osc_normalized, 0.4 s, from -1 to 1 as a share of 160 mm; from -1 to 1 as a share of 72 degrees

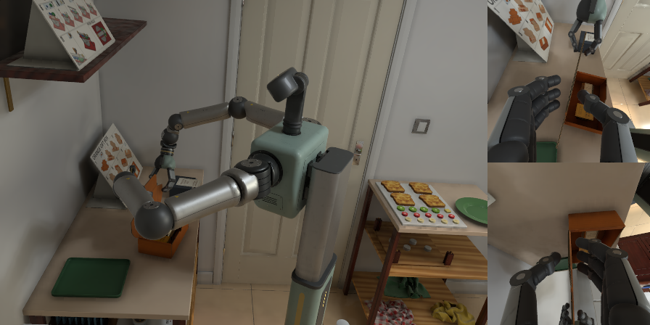R 629 -6 1015, -16 48 -86, -95 -31 0, 24, tips 0 -22 145, 23 20 147, 0 20 147, -23 20 146. L 563 210 1104, 38 -71 -60, -88 -48 1, 26, tips 0 23 145, 23 -21 146, 0 -21 146, -23 -21 147. Base. Camera -411 1291 1972, 40 -80 -44, -87 -48 8

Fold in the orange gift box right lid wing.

[-0.003, 0.011, -0.014, 0.000, 0.000, 0.000, 0.67, 0.000, 0.018, 0.002, 0.000, -0.018, -0.001, 0.000, -0.018, 0.002, 0.000, -0.010, 0.000, -0.002, -0.008, -0.012, 0.000, 0.000, 0.000, 0.62, 0.000, -0.013, 0.000, 0.000, 0.011, -0.003, 0.000, 0.018, -0.001, 0.000, 0.015, -0.005, 0.000, 0.000, 0.000]
